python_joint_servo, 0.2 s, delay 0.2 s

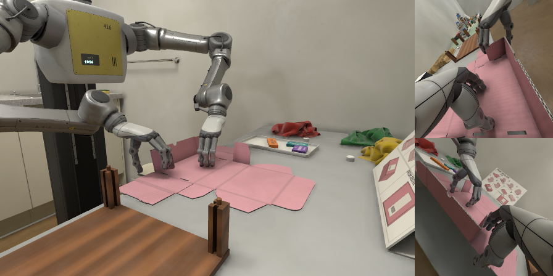R joints 28 53 -76 125 -12 -60 79, 504 -129 791, 23 9 -97, 91 33 25, 70, tips 12 8 134, 25 94 136, 7 94 135, -11 94 131. L joints 77 43 -110 103 56 -15 23, 587 42 778, 0 0 -100, -29 96 -1, 70, tips 12 -7 134, 25 -94 135, 7 -93 135, -11 -94 131. Torso joints 721. Base. Camera 980 -608 1037, -50 83 -24, 85 52 1
right.servo_j([0.497, 0.916, -1.318, 2.187, -0.209, -1.047, 1.381])
right.gripper.move(0.070)
right.move_thumb(0.012, 0.008, 0.134)
right.move_index(0.025, 0.094, 0.136)
right.move_middle(0.007, 0.094, 0.135)
right.move_ring(-0.011, 0.094, 0.131)
left.servo_j([1.342, 0.758, -1.922, 1.791, 0.984, -0.255, 0.406])
left.gripper.move(0.070)
left.move_thumb(0.012, -0.007, 0.134)
left.move_index(0.025, -0.094, 0.135)
left.move_middle(0.007, -0.093, 0.135)
left.move_ring(-0.011, -0.094, 0.131)
torso.move(0.721)
base.move(0.000, 0.000, 0.000)

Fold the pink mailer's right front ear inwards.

right.servo_j([0.520, 0.831, -1.339, 2.218, -0.194, -1.235, 1.405])
right.move_thumb(0.012, 0.009, 0.134)
right.move_index(0.025, 0.095, 0.135)
right.move_middle(0.006, 0.094, 0.136)
right.move_ring(-0.011, 0.095, 0.131)
left.servo_j([1.325, 0.746, -1.929, 1.771, 0.988, -0.245, 0.400])
left.move_thumb(0.012, -0.012, 0.134)
left.move_index(0.025, -0.097, 0.135)
left.move_middle(0.006, -0.099, 0.137)
left.move_ring(-0.011, -0.095, 0.131)
torso.move(0.720)
